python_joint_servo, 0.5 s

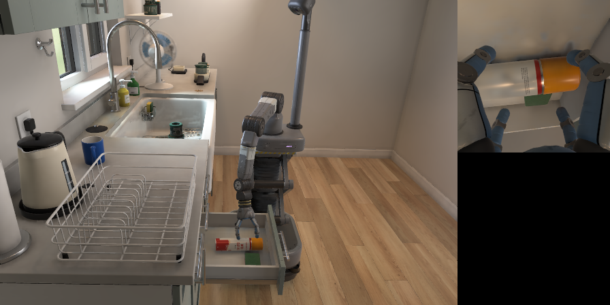R joints 24 92 73 -66 -18 0, 461 -128 64, 44 11 -89, 62 68 39, 106, tips 0 -64 122, 58 0 122, 0 55 123, -59 0 122. Torso joints 175. Camera 1755 -255 1035, -92 2 -40, 1 100 3
arm.servo_j([0.422, 1.610, 1.282, -1.155, -0.311, -0.006])
arm.gripper.move(0.106)
arm.move_thumb(0.000, -0.064, 0.122)
arm.move_index(0.058, 0.000, 0.122)
arm.move_middle(0.000, 0.055, 0.123)
arm.move_ring(-0.059, 0.000, 0.122)
torso.move(0.175)

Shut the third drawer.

arm.servo_j([0.179, 1.253, 1.647, -0.930, -0.021, -0.071])
arm.gripper.move(0.096)
arm.move_thumb(0.000, -0.055, 0.123)
arm.move_index(0.054, 0.000, 0.123)
arm.move_ring(-0.055, 0.000, 0.123)
